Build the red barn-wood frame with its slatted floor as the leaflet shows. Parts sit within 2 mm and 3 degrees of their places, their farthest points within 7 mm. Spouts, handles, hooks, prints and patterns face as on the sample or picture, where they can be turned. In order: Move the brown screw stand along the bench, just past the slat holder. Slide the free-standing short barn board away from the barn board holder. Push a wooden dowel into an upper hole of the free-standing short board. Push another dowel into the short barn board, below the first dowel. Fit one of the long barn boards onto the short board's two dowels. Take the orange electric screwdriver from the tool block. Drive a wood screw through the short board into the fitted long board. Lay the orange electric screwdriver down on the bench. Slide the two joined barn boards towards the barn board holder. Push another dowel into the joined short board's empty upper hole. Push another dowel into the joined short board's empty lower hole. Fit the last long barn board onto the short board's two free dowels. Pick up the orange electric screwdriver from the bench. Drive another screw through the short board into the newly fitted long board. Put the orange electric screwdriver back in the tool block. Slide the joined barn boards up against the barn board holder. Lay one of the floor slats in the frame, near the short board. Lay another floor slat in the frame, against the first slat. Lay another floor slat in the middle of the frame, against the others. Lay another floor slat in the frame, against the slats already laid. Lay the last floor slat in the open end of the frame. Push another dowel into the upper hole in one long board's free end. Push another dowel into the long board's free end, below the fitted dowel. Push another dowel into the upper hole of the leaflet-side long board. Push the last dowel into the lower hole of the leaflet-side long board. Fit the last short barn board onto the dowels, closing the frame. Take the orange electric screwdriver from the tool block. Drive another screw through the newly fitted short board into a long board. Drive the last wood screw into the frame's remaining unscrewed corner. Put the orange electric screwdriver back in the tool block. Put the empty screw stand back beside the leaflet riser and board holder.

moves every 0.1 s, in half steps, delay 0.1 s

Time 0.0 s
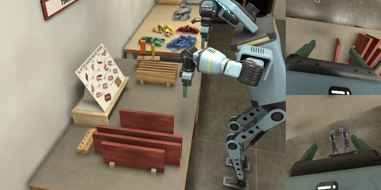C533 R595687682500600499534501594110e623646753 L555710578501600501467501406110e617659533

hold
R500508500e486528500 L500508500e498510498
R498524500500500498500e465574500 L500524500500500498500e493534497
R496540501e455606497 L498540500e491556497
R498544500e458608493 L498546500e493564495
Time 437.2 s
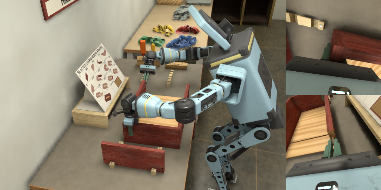C533 R496753678479550416403500524006e585728731 L477765558500600500524500597019e544700520

R499498496
R499498494
R498498490
R498498490
R499498494
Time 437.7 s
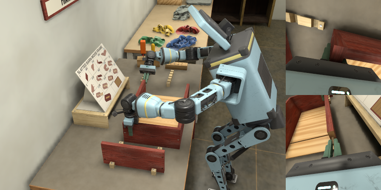C533 R496753677479551416403500524006e584728731 L477765558500600500524500597019e544700520

R500498498498500500510
R500498498498500500509
hold
R500502502
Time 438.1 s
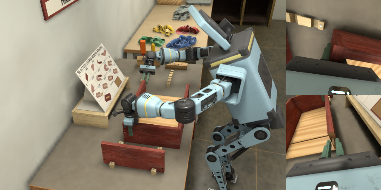C533 R496752676479550416403500524015e584728730 L477765558500600500524500597019e544700520

hold
R501500504
R501500506
R502498510
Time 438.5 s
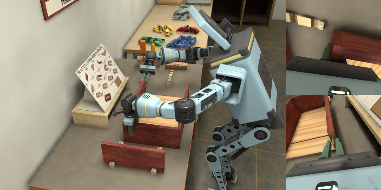C533 R496752677479550416403500524015e584728731 L477765558500600500524500597019e544700520

R505496515
R505496517
R505496517
R502496512
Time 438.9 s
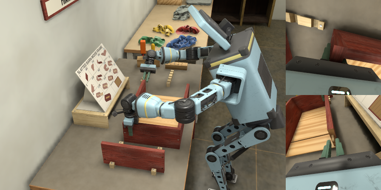C533 R497752680479550416403500525015e585728732 L477765558500600500524500597019e544700520

R501498506
hold
R500500502502500500485
hold
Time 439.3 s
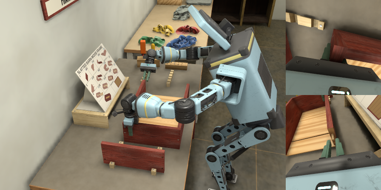C533 R497751682479550416403500524014e586727733 L477765558500600500524500597019e544700520

R500500500
hold
hold
R499500496
R499500494
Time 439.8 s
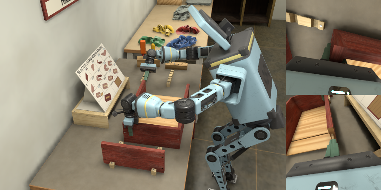C533 R497751682479550416403500525000e586727733 L477765558500600500524500597019e544700520

R498500490
R498500486 L500500502
R497500484 L501500504
R495500483 L501500506
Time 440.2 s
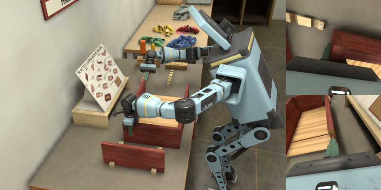C533 R496751679479550416403500524000e585727732 L477765558500600500524500597019e544700520

R494500479e492494491 L502500510
R494500475498500500500e490496489 L502500514
R494500475e492498489 L503500518
R494500475 L503500520
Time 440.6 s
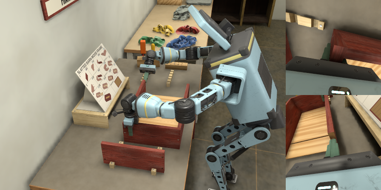C533 R496751677479550416403500525000e584727731 L477765558500600500524500597019e544700520

R494500477 L504500522
R494500479
R494500479
hold
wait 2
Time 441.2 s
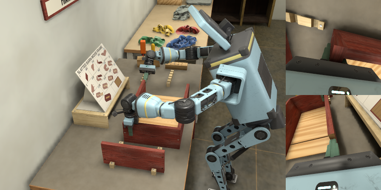C533 R495751676479551417403500525000e584726731 L477765558500600500524500597019e544700520

L504500524
R496500476 L504500526
hold
R496500474
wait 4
R497502480 L504500522
R498502486 L503500520
R501502496 L502500512
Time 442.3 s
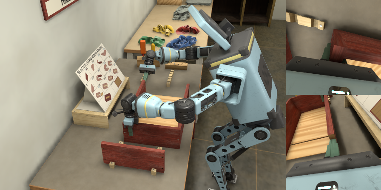C533 R495751676479551417403500525000e584726731 L477765558500600500524500597019e544700520

R504504510 L501500506
R508504527 L500500502
R511500543500500500520 L500500500
R514502550506500499500
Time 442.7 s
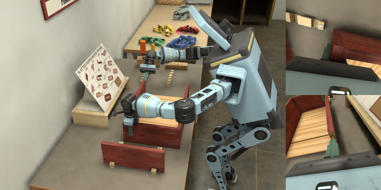C533 R496751680479550416403500524000e585727732 L477765558500600500524500597019e544700520

R519504554513500496500 L498500500
R526508563523500494500
R532510570531500493500
R535512575533500493500e522468547
